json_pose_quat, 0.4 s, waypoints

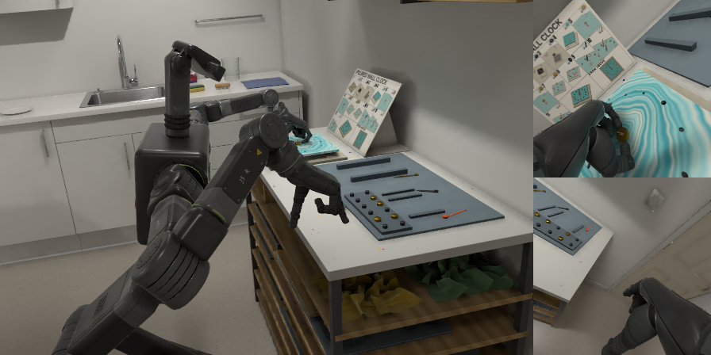R 339 -337 186, 0 0 -100, 100 0 0, 65, tips 15 -9 124, 15 99 126, 7 44 74, -10 40 66, -21 39 60. L 428 654 37, 0 0 -100, -100 -4 0, 15, tips 18 -25 107, 18 -67 108, 7 -44 64, -10 -42 56, -22 -42 51. Base. Camera 181 -1267 645, 5 93 -36, 99 -9 -7
{"right": {"position": [0.339, -0.337, 0.186], "rotation": [0.002, -0.707, -0.707, -0.001], "gripper": 0.065, "thumb": [0.015, -0.009, 0.124], "index": [0.015, 0.099, 0.126], "middle": [0.007, 0.044, 0.074], "ring": [-0.010, 0.040, 0.066], "little": [-0.021, 0.039, 0.060]}, "left": {"position": [0.428, 0.654, 0.037], "rotation": [0.000, 0.720, -0.694, 0.000], "gripper": 0.015, "thumb": [0.018, -0.025, 0.107], "index": [0.018, -0.067, 0.108], "middle": [0.007, -0.044, 0.064], "ring": [-0.010, -0.042, 0.056], "little": [-0.022, -0.042, 0.051]}, "base": [0.000, 0.000, 0.000]}

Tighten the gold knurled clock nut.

{"right": {"index": [0.015, 0.103, 0.125], "ring": [-0.010, 0.040, 0.065]}, "left": {"position": [0.427, 0.653, 0.037], "rotation": [0.000, 0.918, -0.397, 0.001], "gripper": 0.014, "thumb": [0.017, -0.027, 0.106], "index": [0.017, -0.068, 0.107], "middle": [0.007, -0.044, 0.073], "ring": [-0.010, -0.040, 0.062], "little": [-0.021, -0.038, 0.057]}}
